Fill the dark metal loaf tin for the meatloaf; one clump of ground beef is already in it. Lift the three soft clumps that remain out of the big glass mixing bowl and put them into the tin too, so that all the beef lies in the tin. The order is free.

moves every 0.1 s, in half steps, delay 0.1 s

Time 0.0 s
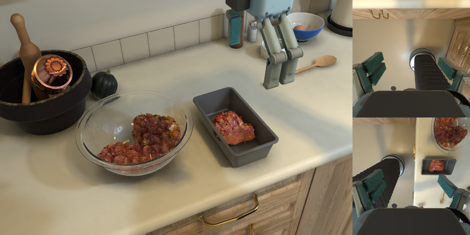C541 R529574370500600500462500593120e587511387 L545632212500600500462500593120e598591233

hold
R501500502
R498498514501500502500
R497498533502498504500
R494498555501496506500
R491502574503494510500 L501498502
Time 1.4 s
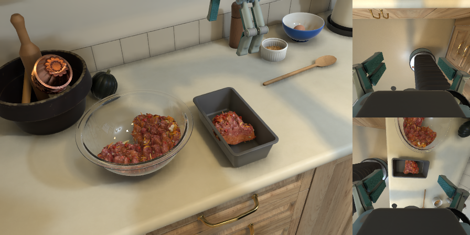C541 R524588416481598505454487588120e593543420 L545632212500600500462500593120e598591233

R463612542516496505500e470646507
R458612510515496503500
R452602480515496503500
R447592453514494502500
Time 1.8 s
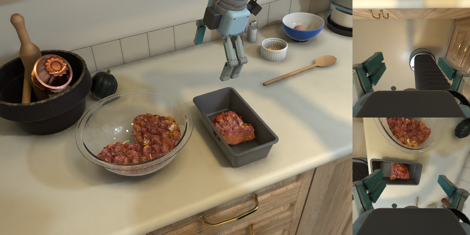C541 R516611426477597511452479585120e587573422 L545632212500600500462500593120e598591233

R444578430514492502500
R443560410513492500500
R448540403513492500500
R454522398512492501500
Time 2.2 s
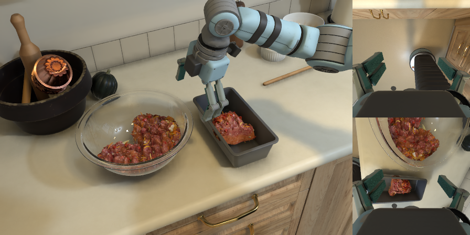C541 R505628413476595518447472580120e574595406 L545632212500600500462500593120e598591233

R462508400510492502500 L502500499
R470498410510492502500
R478492421508492503500
R483490437505494502500
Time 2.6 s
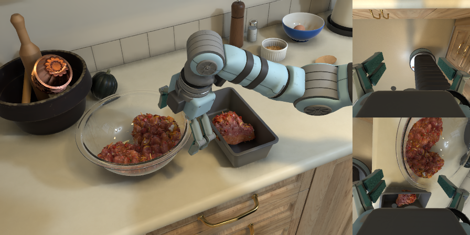C541 R496631393475594524442466574120e564603385 L545632211500600500462500593120e598591233

R488490454503496501500
R494494476
hold
R502500499
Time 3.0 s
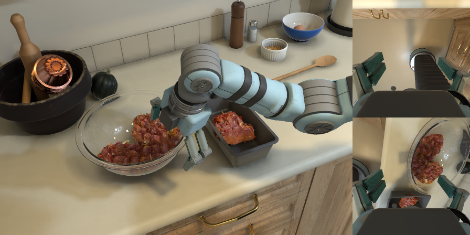C541 R493629383474593526440464572120e561603376 L545632211500600500462500593120e598591233

hold
hold
R496520502502500499460
R494540505502500499460
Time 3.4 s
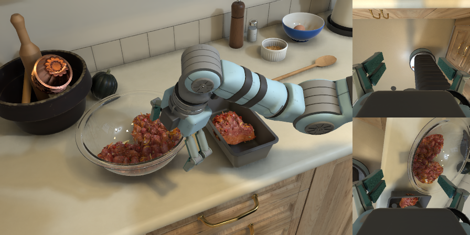C541 R493629383474593525440464572120e561604376 L545632212500600500462500593120e598591233

R493546508502500499460
R493542508502500499460
R493538508500498500461
R491536509501498502476
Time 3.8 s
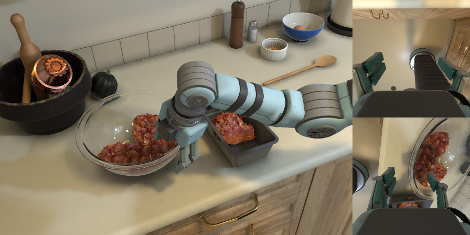C541 R492637384475593527440464571068e562606375 L545632212500600500462500593120e598591233

R492532511501500502500
R493528508
R496516505
hold
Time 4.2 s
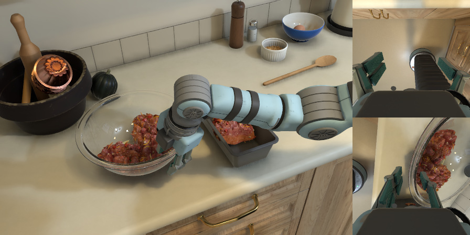C541 R490645386475593527440464571044e562607375 L545632212500600500462500593120e598591233

hold
R500500500500500500460
R500500500500500500460
R500500500500500500460
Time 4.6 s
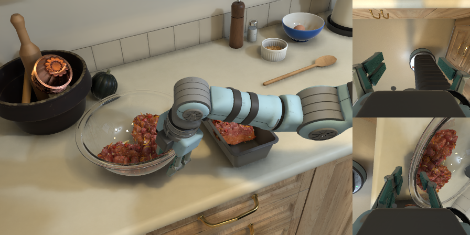C541 R490646386475593527440463571043e562607375 L545632212500600500462500593120e598591233

R500500500500500500470
hold
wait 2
R502500499
hold
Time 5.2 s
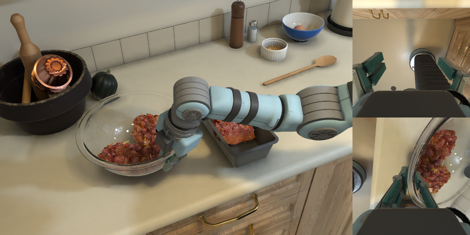C541 R490645386475593527439463571017e562606375 L545632212500600500462500593120e598591233

hold
R512500485496500505500
R522500473493500508500
R531500464491500509500
R535502459489498505500
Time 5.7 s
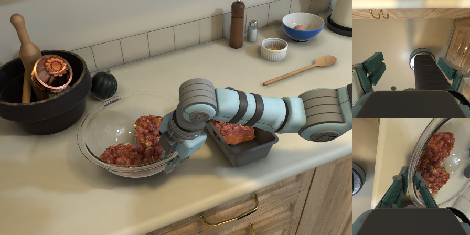C541 R491645384471592526440462571017e565610377 L544632212500600500462500593120e598591233

R538502456491498505500
R536502457491500505500
R534502458
R533502459494500501500
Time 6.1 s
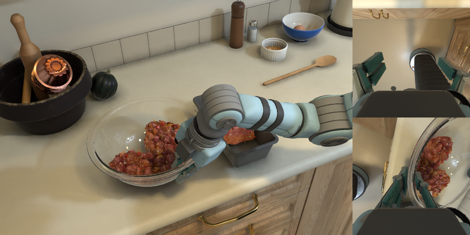C541 R498645376466592521442462572017e571616379 L544632212500600500462500593120e598591233

R533502459
R534502460496500500500
R534502460
R527502466498500501526
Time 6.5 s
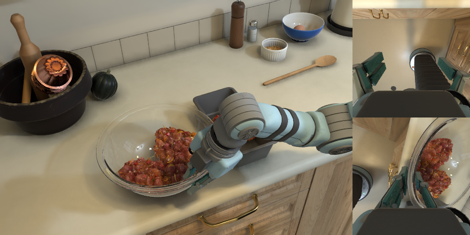C541 R504645369464592518442463572017e575620377 L544632212500600500462500593120e598591233

R519502477
hold
hold
hold
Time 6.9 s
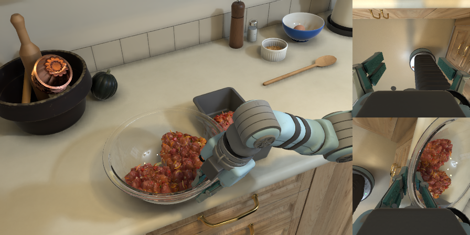C541 R508645365463591518442462572017e577623375 L545632212500600500462500593120e598591233

hold
hold
hold
R500500500
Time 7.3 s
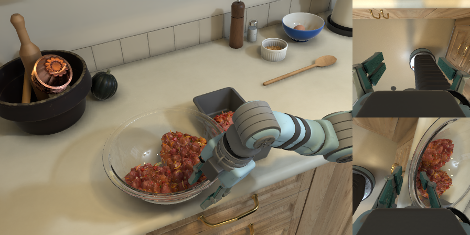C541 R508646364464592518442463573044e577623375 L545632211500600500462500593120e598591233

hold
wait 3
R507482496493498504500
R512464494487498509508
R512452494481502512500
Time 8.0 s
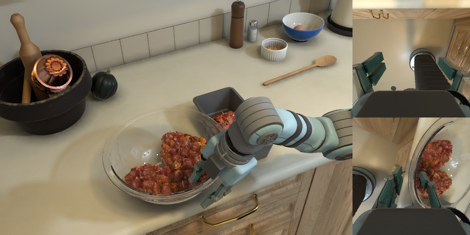C541 R509643363462591514442464573044e577623376 L544632211500600500462500593120e598591233

R509446495476506510519
R496444500473510509500
R478450509471516506519
R452468525473520500500
